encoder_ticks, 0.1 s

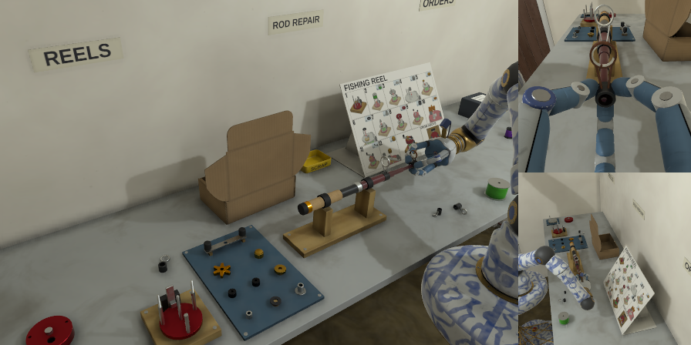R joints 60 51 4 93 48 105 -31, 395 -181 109, 25 96 -11, 82 -27 -50, 13, tips 0 -15 146, 15 8 146, -10 7 146. Torso joints 437. Base. Camera -3 871 703, 59 -63 -51, -73 -68 -1
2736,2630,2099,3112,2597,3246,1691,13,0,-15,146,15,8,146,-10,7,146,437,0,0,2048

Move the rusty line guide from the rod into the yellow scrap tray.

2736,2594,2078,3084,2570,3241,1712,0,0,-4,141,1,-1,138,1,1,140,437,0,0,2048
